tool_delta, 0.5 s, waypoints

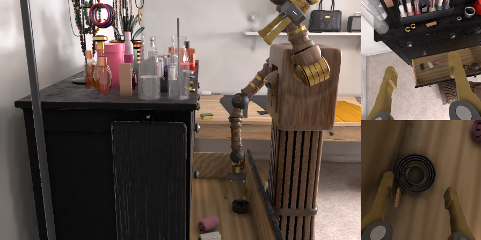R 291 872 1600, -3 85 -52, -100 0 5, 100. L 272 54 1145, -67 73 14, 6 -13 99, 100. Camera 926, 0 28 96, 100 0 0

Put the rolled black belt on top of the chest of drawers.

R509500541500500501500 L500500500500500500500
